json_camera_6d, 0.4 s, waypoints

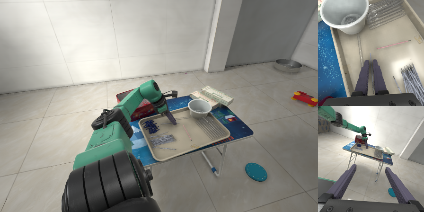R 366 255 255, -38 -31 87, 88 -42 23, 80. L 76 78 821, 50 65 57, 10 61 -79, 10. Camera 1049, 0 -79 -61
{"right": {"position": [0.366, 0.255, 0.255], "rotation": [-0.290, -0.853, -0.435, 0.878, -0.417, 0.233], "gripper": 0.080}, "left": {"position": [0.076, 0.078, 0.821], "rotation": [0.860, -0.451, -0.241, 0.097, 0.607, -0.789], "gripper": 0.010}}

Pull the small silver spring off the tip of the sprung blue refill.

{"right": {"position": [0.366, 0.255, 0.255], "rotation": [-0.289, -0.853, -0.435, 0.878, -0.417, 0.233], "gripper": 0.080}, "left": {"position": [0.076, 0.080, 0.822], "rotation": [0.860, -0.450, -0.240, 0.098, 0.607, -0.789], "gripper": 0.000}}
